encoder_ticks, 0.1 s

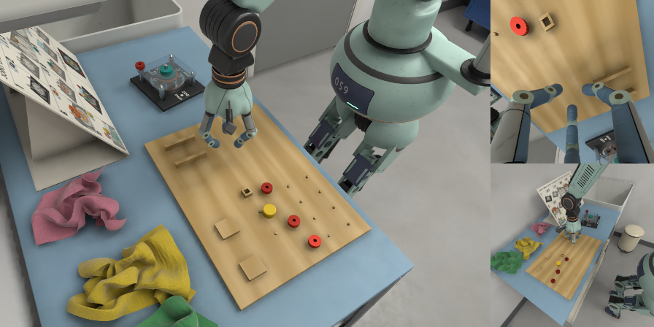R joints -5 33 106 -2 34 64, 472 37 66, 0 -1 -100, 53 -85 1, 36, tips 0 -26 147, 23 13 146, -22 13 147. Torso joints 289. Base. Camera 739 479 606, -38 -52 -77, -85 53 6
1997,2418,3254,2028,2441,2778,36,0,-26,147,23,13,146,-22,13,147,289,0,0,2048

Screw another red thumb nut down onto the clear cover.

1927,2422,3263,2025,2428,2688,36,0,-26,147,22,12,146,-22,13,147,289,0,0,2048
